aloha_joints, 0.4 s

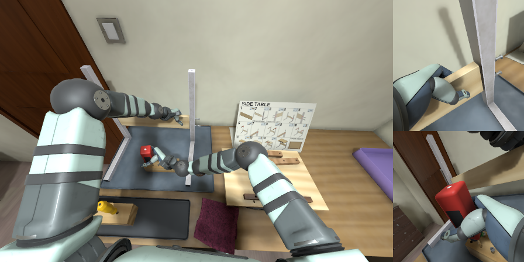R joints 85 -11 43 79 -38 24 -5, 437 299 158, -28 94 -22, 95 30 7, 67, tips 13 0 104, 18 80 106, 3 80 105, -11 80 102. L joints 125 9 4 84 -16 -2 9, 664 153 183, 2 -46 -89, -100 -3 0, 9, tips 12 -22 105, 18 -44 105, 3 -44 105, -10 -44 102. Torso joints 707. Base. Head 6 48. Camera 156 30 698, 65 5 -75, 10 -100 1
[2.173, 0.157, 0.075, 1.458, -0.285, -0.042, 0.161, 0.11, 0.012, -0.022, 0.105, 0.018, -0.044, 0.105, 0.003, -0.044, 0.105, -0.010, -0.044, 0.102, 1.489, -0.194, 0.745, 1.383, -0.662, 0.420, -0.094, 0.83, 0.013, 0.000, 0.104, 0.018, 0.080, 0.106, 0.003, 0.080, 0.105, -0.011, 0.080, 0.102, 0.707, 0.000, 0.000, 0.000, 0.097, 0.835]

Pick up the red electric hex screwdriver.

[2.175, 0.159, 0.077, 1.460, -0.284, -0.040, 0.167, 0.00, 0.019, -0.071, 0.073, 0.016, -0.022, 0.092, 0.005, -0.021, 0.086, -0.009, -0.034, 0.097, 1.489, -0.195, 0.745, 1.382, -0.662, 0.420, -0.094, 0.65, 0.013, 0.009, 0.104, 0.018, 0.076, 0.106, 0.003, 0.072, 0.105, -0.011, 0.072, 0.102, 0.707, 0.000, 0.000, 0.000, 0.097, 0.835]
